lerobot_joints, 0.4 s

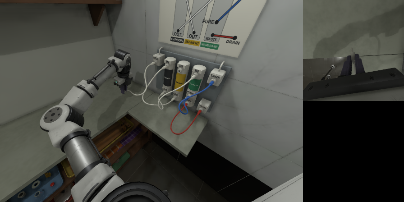R joints -34 94 76 82 -81 -103 -86, 848 -42 141, 15 11 -98, 64 -77 2, 12. Torso joints 575. Base. Head -19 41. Camera 251 -27 554, 71 -24 -66, -32 -95 0
{"j1.pos": -33.9, "j2.pos": 94.2, "j3.pos": 75.9, "j4.pos": 81.7, "j5.pos": -81.1, "j6.pos": -103.1, "j7.pos": -85.6, "grip.pos": 11, "t1.pos": 574.5, "forward.pos": 0.0, "left.pos": 0.0, "turn_left.pos": 0.0, "pan.pos": -18.6, "tilt.pos": 41.0}

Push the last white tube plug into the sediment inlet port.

{"j1.pos": -39.5, "j2.pos": 106.1, "j3.pos": 72.1, "j4.pos": 92.5, "j5.pos": -89.0, "j6.pos": -99.5, "j7.pos": -69.6, "grip.pos": 0, "t1.pos": 573.8, "forward.pos": 0.1, "left.pos": -0.1, "turn_left.pos": 0.0, "pan.pos": -18.7, "tilt.pos": 41.1}
